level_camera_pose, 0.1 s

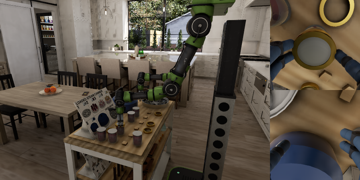R 55 577 1614, 1 100 -2, 9 -2 -100, 84, tips 0 -51 145, 12 50 147, -12 50 147. L -111 616 1166, 0 100 -3, -13 3 99, 64, tips 0 40 145, 12 -41 146, -12 -41 146. Base. Camera 1516, 0 29 96, 100 0 0
R514644654501600498509498400084t500500500i500500500m500500500 L472654541500600497487503599064t500500500i500500500m500500500 B500500500

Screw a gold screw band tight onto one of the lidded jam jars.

L472655541499600498531502595049t500469493i500526495m500526495
